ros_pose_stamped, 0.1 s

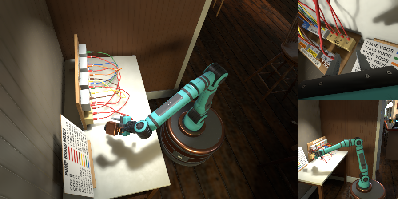R 817 78 167, 63 -62 -47, 22 73 -65, 45. Camera 908 649 1229, -28 -52 -81, -94 31 12
pose: {position: {x: 0.8172, y: 0.0783, z: 0.1672}, orientation: {x: -0.025, y: 0.858, z: -0.370, w: 0.357}}
gripper: {position: 0.0446}

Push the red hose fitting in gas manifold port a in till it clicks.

pose: {position: {x: 0.7905, y: 0.0892, z: 0.1970}, orientation: {x: 0.040, y: 0.882, z: -0.295, w: 0.365}}
gripper: {position: 0.0496}
